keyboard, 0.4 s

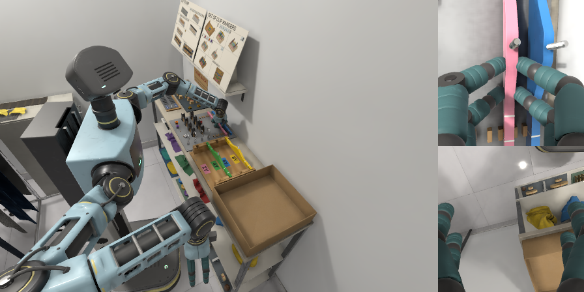R -20 659 244, 0 100 0, -20 0 98, 112, tips 19 -66 131, 19 66 131, -19 66 131, -19 -66 131. L 62 842 1145, 1 89 45, 86 -24 45, 6, tips 19 11 130, 19 -11 130, -19 -13 130, -19 10 130. Base. Camera 874, 5 67 74, 100 -7 0

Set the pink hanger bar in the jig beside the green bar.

L> a1 r10 x6 thumb 0 -4 -3 index 0 4 -4 middle 0 4 -4 ring 0 -5 -4
